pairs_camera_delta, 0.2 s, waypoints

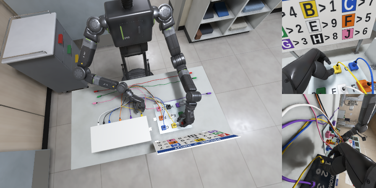R -6 127 949, 13 97 20, 99 -13 0, 15, tips 15 26 124, 15 68 125, 7 44 73, -10 41 64, -22 40 58. L 274 204 896, -41 49 76, -35 -86 36, 7, tips 17 -32 124, 16 -64 125, 6 -44 63, -10 -42 57, -22 -41 52. Base. Camera 1003, -5 -36 -93

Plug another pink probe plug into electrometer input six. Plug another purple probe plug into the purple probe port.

R: position x=-29 y=-28 z=-10 rotation rx=+0.4 ry=+3.0 rz=+7.9 grip=-2 thumb thumb_x=+0 thumb_y=+1 thumb_z=+0 index index_x=+0 index_y=-1 index_z=+1 middle middle_x=+0 middle_y=+0 middle_z=+0 ring ring_x=+0 ring_y=+0 ring_z=+2 little little_x=+0 little_y=-1 little_z=+1 | L: position x=+31 y=-25 z=-12 rotation rx=+2.2 ry=+8.0 rz=-2.1 grip=+5 thumb thumb_x=-1 thumb_y=+5 thumb_z=+0 index index_x=-1 index_y=-2 index_z=+0 middle middle_x=+0 middle_y=+1 middle_z=+7 ring ring_x=+0 ring_y=+2 ring_z=+6 little little_x=+0 little_y=+1 little_z=+4 | base forward=+0 left=+0 turn_left=+0.0
